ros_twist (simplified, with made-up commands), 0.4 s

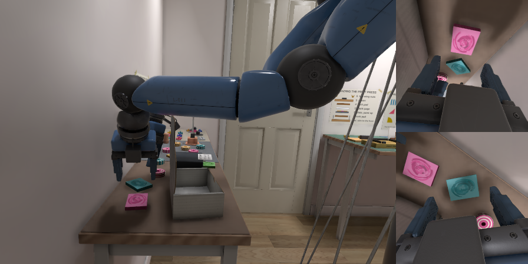R 655 -129 868, 20 23 -95, 76 -64 0, 94. L 628 -1 869, 10 -39 -91, 97 25 0, 73. Base. Camera 444 516 1077, 6 -98 -17, -100 -6 4

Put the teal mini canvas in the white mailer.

right_twist: {linear: {x: 0.006, y: 0.006, z: -0.054}, angular: {x: 0.00, y: 0.00, z: 0.00}}
right_gripper: {position: 0.094}
left_twist: {linear: {x: 0.003, y: -0.009, z: -0.052}, angular: {x: 0.00, y: 0.00, z: 0.00}}
left_gripper: {position: 0.073}
cmd_vel: {linear: {x: 0.000, y: 0.000}, angular: {z: 0.000}}
